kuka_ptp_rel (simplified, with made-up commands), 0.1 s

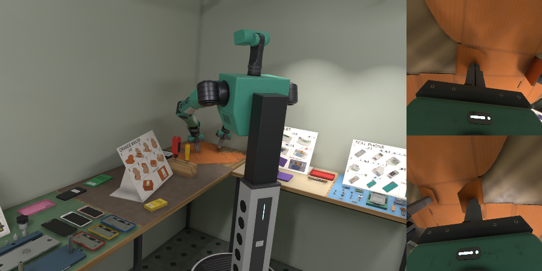R joints 75 25 -112 61 102 -45 38, 705 -169 49, 10 25 -96, -10 -96 -26, 0. L joints 67 0 -105 34 99 -52 25, 730 3 21, 7 -22 -97, -14 -97 21, 1. Torso joints 843. Base. Camera -1492 965 801, 88 -40 -26, -39 -92 7

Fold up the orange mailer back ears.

R: PTP_REL {A1 -1.15, A2 -1.91, A3 0.16, A4 -2.41, A5 -0.22, A6 -0.23, A7 -0.11}
L: PTP_REL {A1 0.01, A2 0.07, A3 0.00, A4 0.09, A5 -0.02, A6 0.02, A7 0.03}
L: GRIP(5.0)
